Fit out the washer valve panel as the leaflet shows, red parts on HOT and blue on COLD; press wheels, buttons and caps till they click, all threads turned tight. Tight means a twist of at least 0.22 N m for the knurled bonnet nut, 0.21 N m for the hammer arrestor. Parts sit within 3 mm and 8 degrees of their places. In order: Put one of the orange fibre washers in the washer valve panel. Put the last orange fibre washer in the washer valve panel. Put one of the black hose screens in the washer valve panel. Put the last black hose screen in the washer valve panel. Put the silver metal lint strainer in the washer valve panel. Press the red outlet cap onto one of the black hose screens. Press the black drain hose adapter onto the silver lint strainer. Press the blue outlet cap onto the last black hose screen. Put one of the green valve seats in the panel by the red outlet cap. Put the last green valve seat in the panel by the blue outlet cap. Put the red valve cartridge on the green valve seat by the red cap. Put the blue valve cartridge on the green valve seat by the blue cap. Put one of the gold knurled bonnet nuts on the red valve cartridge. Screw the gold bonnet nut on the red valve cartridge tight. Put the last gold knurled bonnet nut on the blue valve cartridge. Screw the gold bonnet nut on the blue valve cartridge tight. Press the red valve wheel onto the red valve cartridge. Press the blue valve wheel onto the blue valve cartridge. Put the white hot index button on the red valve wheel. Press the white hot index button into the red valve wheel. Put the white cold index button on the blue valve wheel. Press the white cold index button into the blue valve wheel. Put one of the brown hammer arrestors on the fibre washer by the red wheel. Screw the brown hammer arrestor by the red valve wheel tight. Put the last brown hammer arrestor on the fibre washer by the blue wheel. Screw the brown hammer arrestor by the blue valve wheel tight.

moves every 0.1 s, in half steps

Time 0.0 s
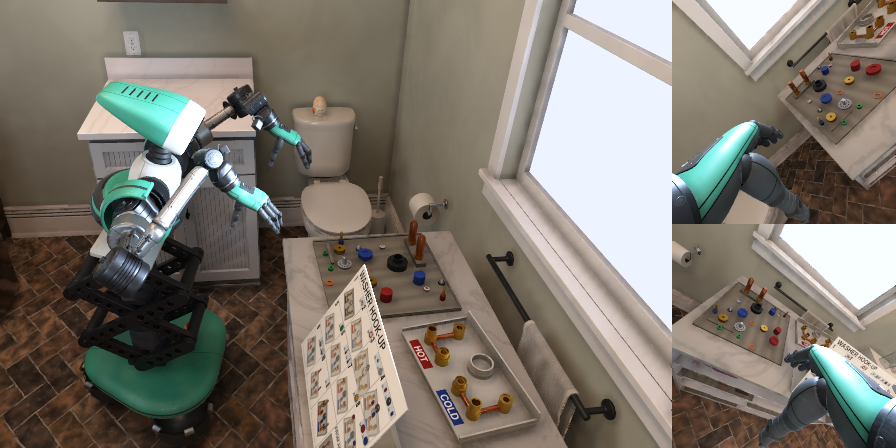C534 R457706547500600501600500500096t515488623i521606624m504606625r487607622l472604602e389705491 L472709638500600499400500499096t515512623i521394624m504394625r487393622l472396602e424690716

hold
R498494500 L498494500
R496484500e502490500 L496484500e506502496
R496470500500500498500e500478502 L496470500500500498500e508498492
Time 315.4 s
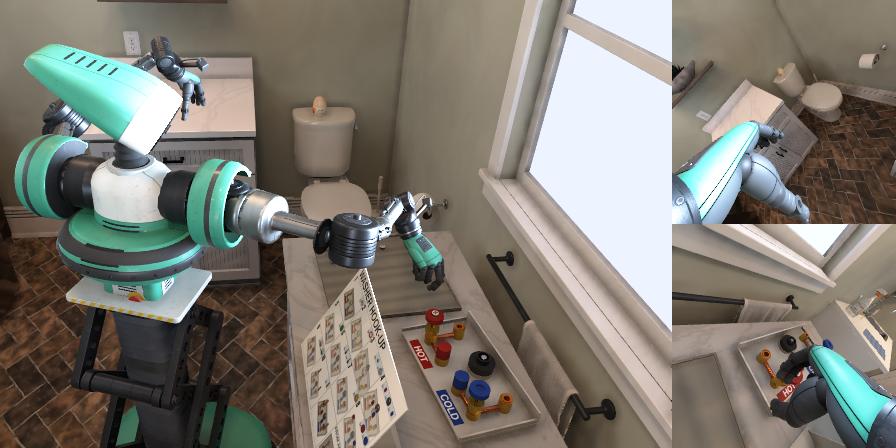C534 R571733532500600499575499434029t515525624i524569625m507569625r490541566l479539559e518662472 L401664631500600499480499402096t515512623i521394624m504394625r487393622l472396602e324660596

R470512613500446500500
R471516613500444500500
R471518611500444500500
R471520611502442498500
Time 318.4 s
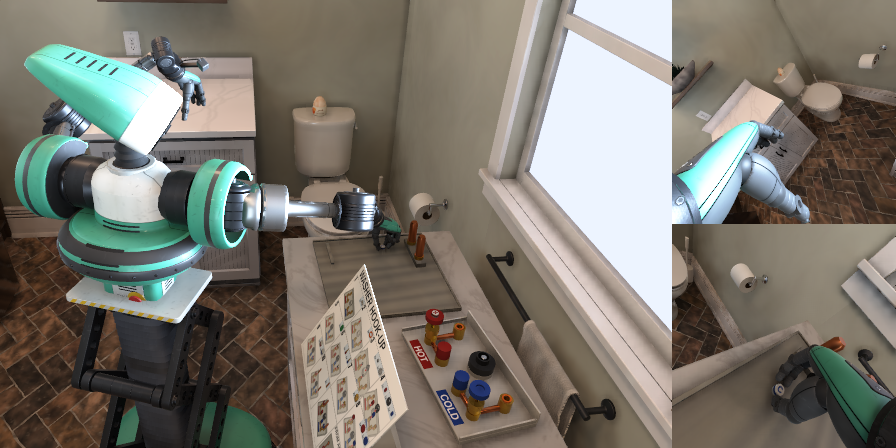C534 R551766612501600500582499557018t515531625i524564625m506563625r490540566l479539560e520677523 L401664631500600499480499402096t515512623i521394624m504394625r487393622l472396602e324660596

Rt500505500i500494500m500494500
Rt500505500i500495500m500495500
Rt500499500i500495500m500495500
Rt500503499i500498499m500498499r500500499
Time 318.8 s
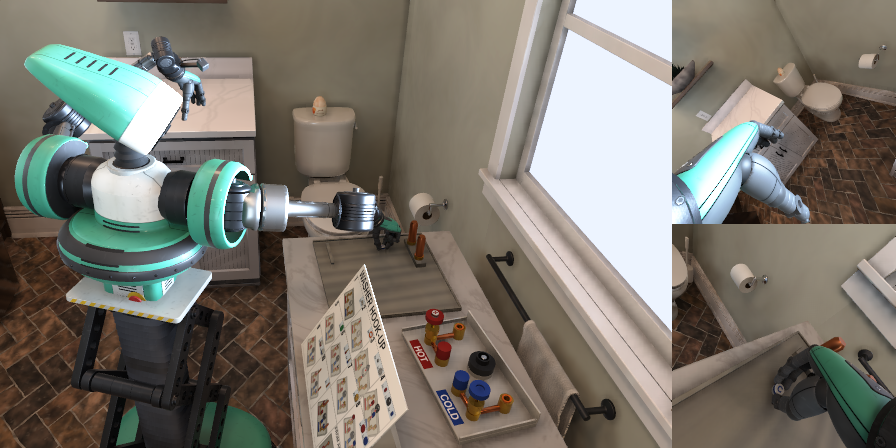C534 R551766612501600500582499557012t515531625i524559626m507558626r490540566l479539560e520677523 L401664631500600499480499402096t515512623i521394624m504394625r487393622l472396602e324660596

Rt501508497i499497499m500497498r500500498l500500498
Rt501514495i499497498m499497497r500500497l501500497
Rt501513496r500500497
Ri499494498m500495498r500500497l501501497
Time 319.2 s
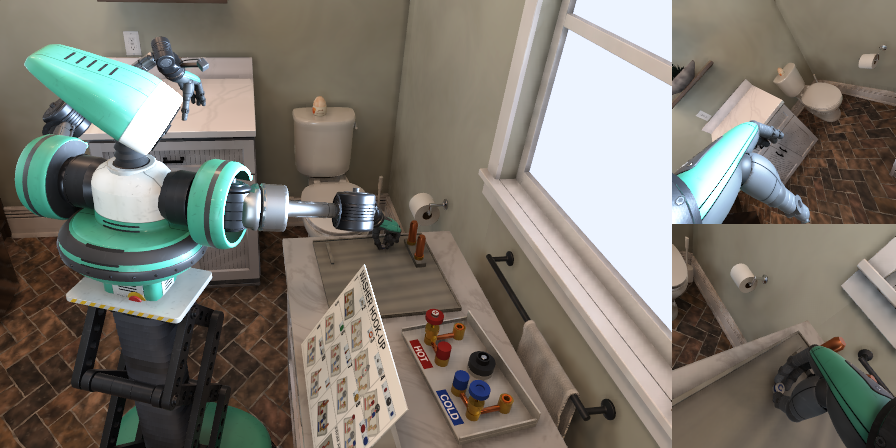C534 R551766612501600500582499557009t515535623i524561625m506558624r490540563l479539557e520677523 L401664631500600499480499402096t515512623i521394624m504394625r487393622l472396602e324660596

Rr500500497
Rt501509498i498492498r500500497l500500498
Rr500500497l500500498
R500498496
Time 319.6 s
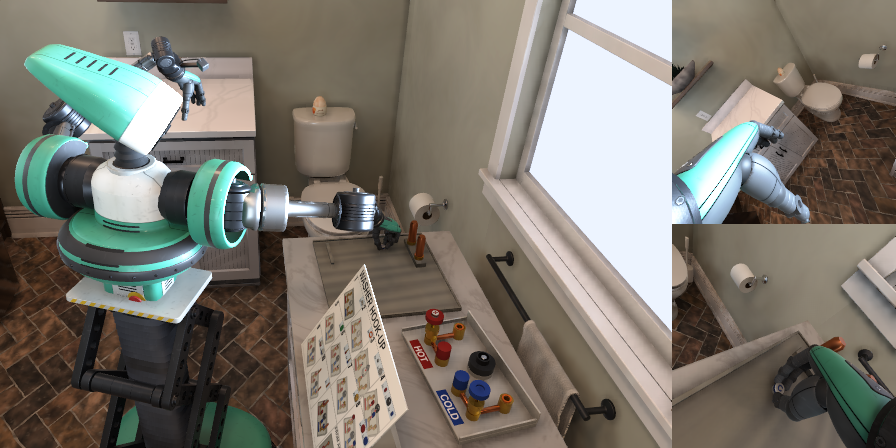C534 R551766612501600500582499557010t515534624i524560626m507558625r490540560l479540554e520677523 L401664631500600499480499402096t515512623i521394624m504394625r487393622l472396602e324660596

R505486478i499493498r500501497l500501498
R510474456
R517462429500506500500t501511497l500501498
R522458409500514500500r499501498l500501498
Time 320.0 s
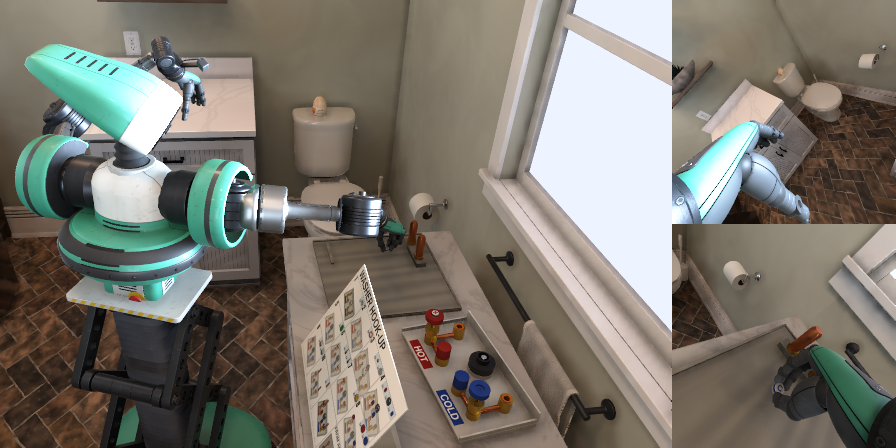C534 R554760600502600500584499555009t515534624i524560626m507558625r490541557l478541552e523674513 L401664631500600499480499402096t515512623i521394624m504394625r487393622l472396602e324660596

R527456397500526500500
R527456393500536500500
R525456391498542502500r500502499
R525458389498546502500
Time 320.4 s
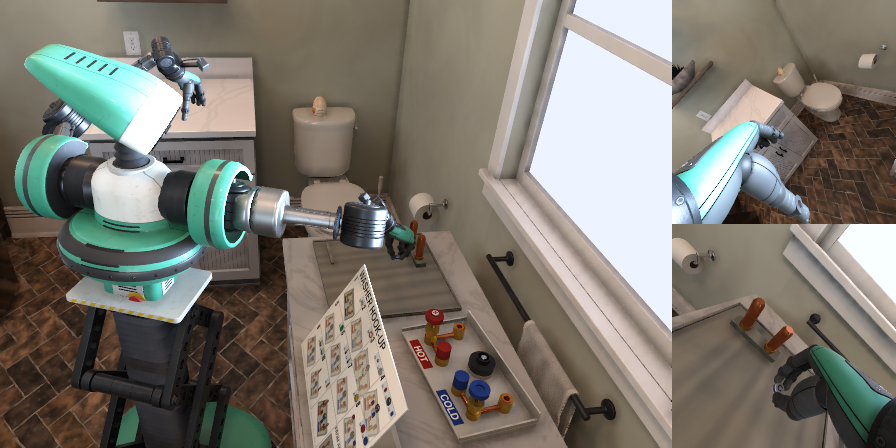C534 R560750577502600500595499530009t515534624i524560626m507558625r490543556l478542551e524668494 L401664631500600499480499402096t515512623i521394624m504394625r487393622l472396602e324660596

R527460389500548500500
R527462389500550500500e485484429
R527464387498552502500e483490437
R528466387498554502500e481490443
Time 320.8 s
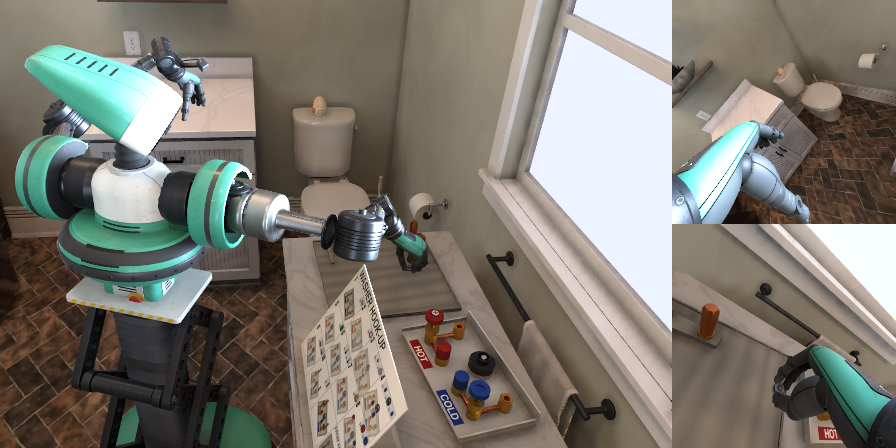C534 R566742553501600500600499492009t515534624i524560626m507558625r490543556l478542551e521664478 L401664631500600499480499402096t515512623i521394624m504394625r487393622l472396602e324660596

R527466387500554500500e479488447
R528470385498556500500e477490447
R527470387498556502500
R527472387500556502500
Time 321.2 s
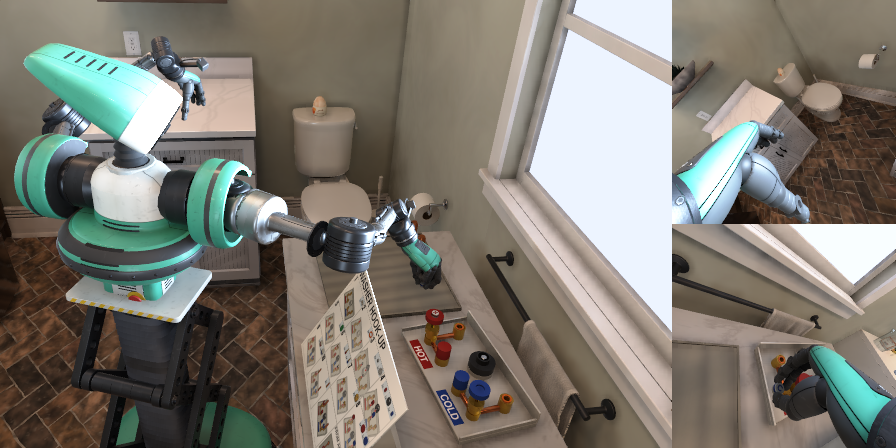C534 R572735528501600500588499453009t515534624i524560626m507558625r490543556l478542551e516661467 L401664631500600499480499402096t515512623i521394624m504394625r487393622l472396602e324660596

R528476385500556500500
R528476385498556500500
R528478385498554502500e479500471
R530482385498552500500e481502475
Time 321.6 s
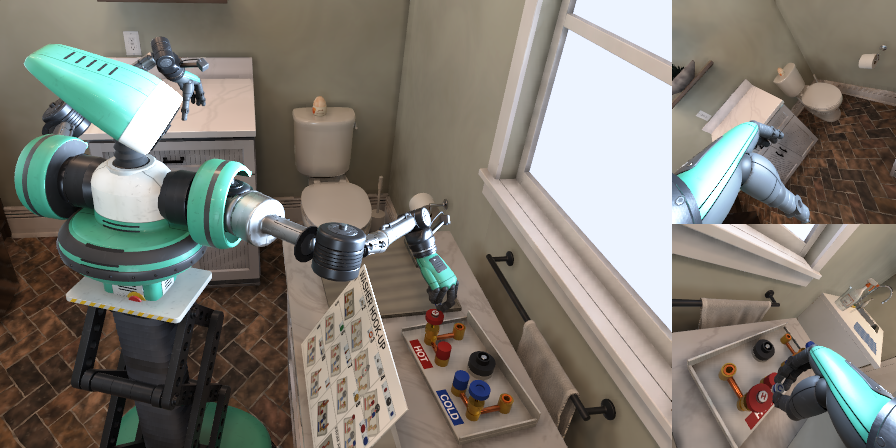C534 R577730502500600499561500421009t515534624i524560626m507558625r490543556l478542551e511660459 L401664631500600499480499402096t515512623i521394624m504394625r487393622l472396602e324660596

R530484385498552500500e485500481
R530486385500550500500e489498485
R530490385500548500500e492502490
R532494385498548500500e498504498
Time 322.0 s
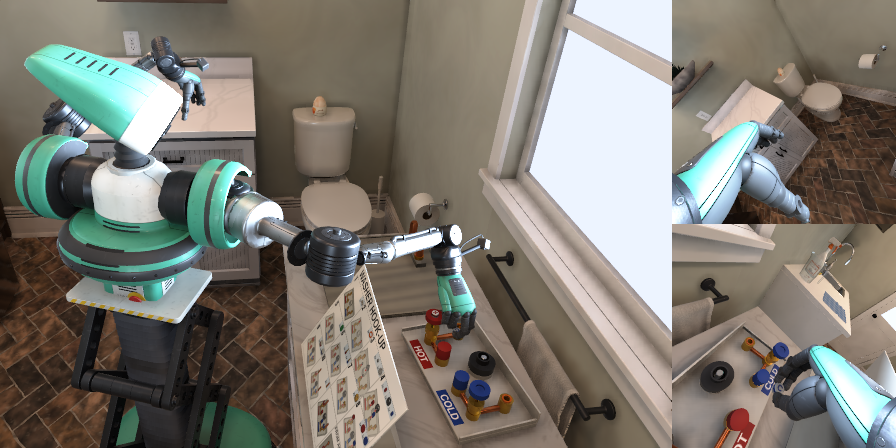C534 R584728477500600500528500404009t515534624i524560626m507558625r490543556l478542551e508660455 L401664631500600499480499402096t515512623i521394624m504394625r487393622l472396602e324660596

R533504387498544500500e508506508
R535514394498540500500e513512517
R534524412500534500500
R531534433500524500500
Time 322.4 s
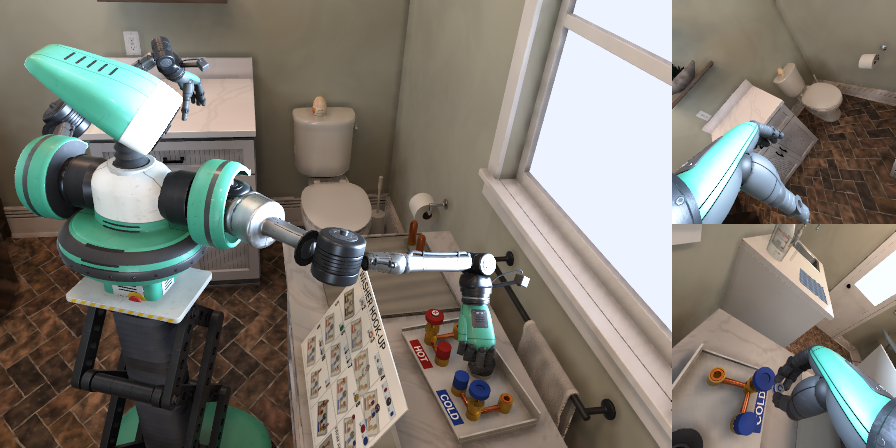C534 R591732456499600500499500400009t515534624i524560626m507558625r490543556l478542551e511663459 L401664631500600499480499402096t515512623i521394624m504394625r487393622l472396602e324660596

R522534459498512498500
R513530481
R506518494
hold
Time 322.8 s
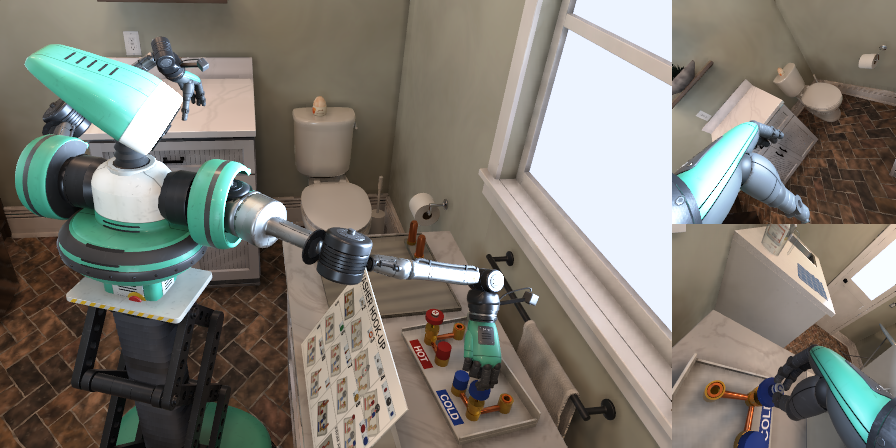C534 R594737451499600500496500400009t515534624i524560626m507558625r490543556l478542551e514665463 L401664631500600499480499402096t515512623i521394624m504394625r487393622l472396602e324660596

Ri498492497m500497499
hold
hold
R498502500
